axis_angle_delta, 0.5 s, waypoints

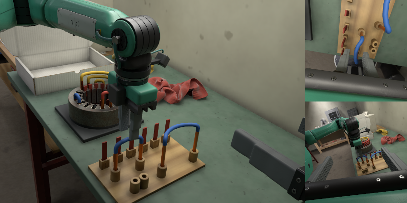R 467 -247 316, 16 99 -7, 98 -16 -12, 110. L 499 70 125, -1 0 -100, -3 -100 0, 29. Camera 170 -353 496, 59 64 -48, 76 -64 9

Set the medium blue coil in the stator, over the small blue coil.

right position: 0.0 0.0 0.0; rotation: -0.55 -0.84 -0.03 0.1
left position: 0.0 0.0 -2.0; rotation: 1.00 0.04 0.03 0.1
